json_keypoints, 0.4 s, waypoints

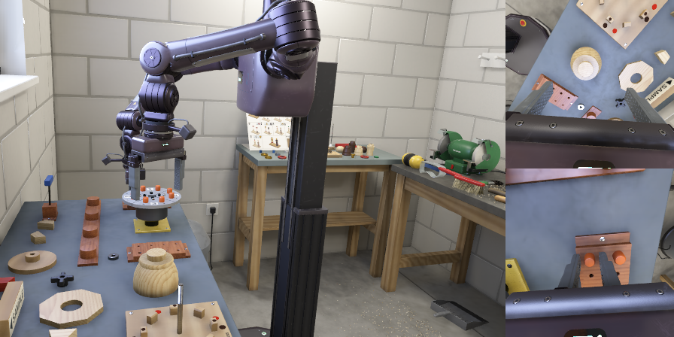R 469 -204 33, 0 0 -100, 1 -100 0, 28. L 439 380 252, 0 0 -100, 84 54 0, 110. Base. Camera 538 1333 552, -31 -92 -25, -95 30 7
{"right": {"points": [468.1, -203.6, 152.8, 468.5, -179.9, 32.8, 468.8, -227.4, 32.8]}, "left": {"points": [438.8, 379.9, 372.5, 493.7, 415.5, 252.7, 384.3, 345.2, 252.2]}, "base": [0.0, 0.0, 0.000]}

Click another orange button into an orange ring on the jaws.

{"right": {"points": [468.4, -203.2, 153.2, 468.8, -193.2, 33.2, 468.9, -213.2, 33.2]}, "left": {"points": [439.0, 379.7, 372.5, 493.8, 415.3, 252.7, 384.5, 345.0, 252.3]}}
